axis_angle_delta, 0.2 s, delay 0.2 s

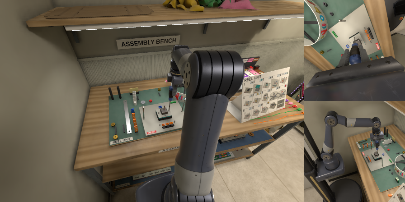R 522 -122 231, 0 1 -100, -97 23 0, 31. Base. Camera 21 133 688, 69 -18 -70, -25 -97 0

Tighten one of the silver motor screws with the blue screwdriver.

position: 0.9 0.1 0.0; rotation: 0.00 0.00 1.00 52.6; gripper: 2.2
base: 0.0 0.0 0.0
